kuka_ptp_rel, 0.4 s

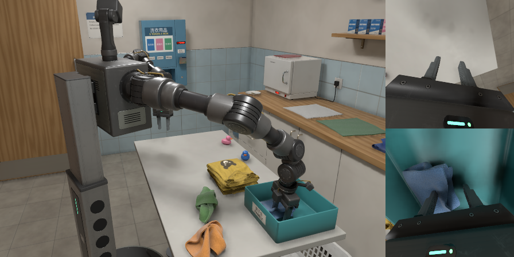R joints 82 71 -126 69 -43 22 -66, 408 -636 832, 6 19 -98, -32 -93 -20, 62. L joints 96 32 -116 123 -67 -8 29, 419 221 941, 0 0 -100, -50 87 0, 44. Torso joints 811. Base. Camera -433 -1229 1533, 56 76 -34, 80 -60 -2

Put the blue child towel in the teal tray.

R: PTP_REL {A1 2.60, A2 2.64, A3 5.81, A4 4.07, A5 -9.06, A6 -5.46, A7 -1.61}
R: GRIP(62.0)
L: PTP_REL {A1 -0.02, A2 0.23, A3 -0.03, A4 -0.02, A5 0.08, A6 -0.01, A7 -0.26}
